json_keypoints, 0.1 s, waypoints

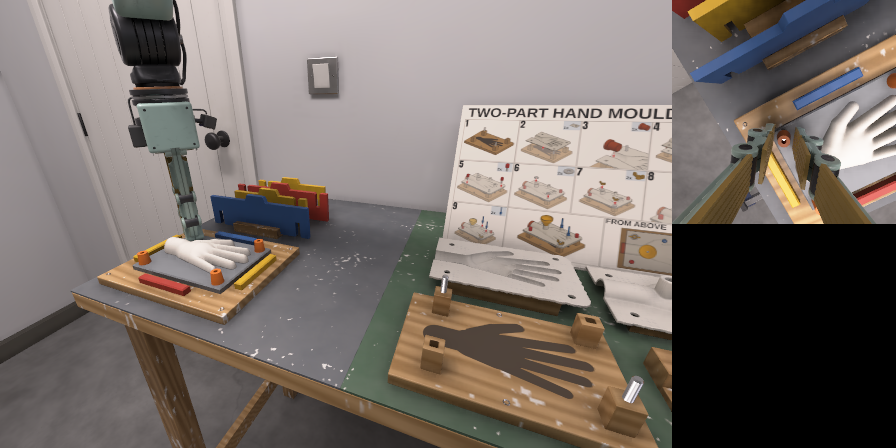R 807 269 50, 0 0 -100, -96 -27 0, 28. Camera 164 131 308, 88 -24 -41, -27 -96 -2
{"arm": {"points": [807.3, 269.2, 170.1, 830.2, 275.3, 50.0, 784.3, 262.6, 50.1]}}

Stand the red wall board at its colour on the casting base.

{"arm": {"points": [807.0, 269.4, 190.1, 831.6, 275.9, 70.1, 782.8, 262.7, 70.0]}}
